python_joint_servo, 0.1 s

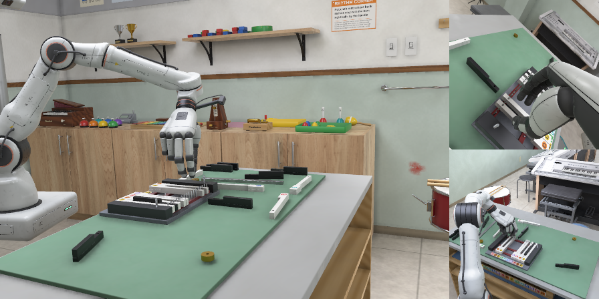R joints -19 26 86 -68 100 89, 644 56 102, 3 -3 -100, -1 -100 3, 36, tips 21 38 177, 34 95 178, 9 95 178, -14 57 94, -30 55 84. Torso joints 385. Base. Camera 999 -1211 387, -19 97 -17, 98 18 -4
arm.servo_j([-0.340, 0.459, 1.492, -1.182, 1.747, 1.555])
arm.gripper.move(0.036)
arm.move_thumb(0.021, 0.038, 0.177)
arm.move_index(0.034, 0.095, 0.178)
arm.move_middle(0.009, 0.095, 0.178)
arm.move_ring(-0.014, 0.057, 0.094)
arm.move_little(-0.030, 0.055, 0.084)
torso.move(0.385)
base.move(0.000, 0.000, 0.000)

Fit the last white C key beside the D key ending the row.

arm.servo_j([-0.279, 0.479, 1.463, -1.144, 1.483, 1.400])
arm.move_thumb(0.021, 0.037, 0.177)
arm.move_ring(-0.014, 0.057, 0.093)
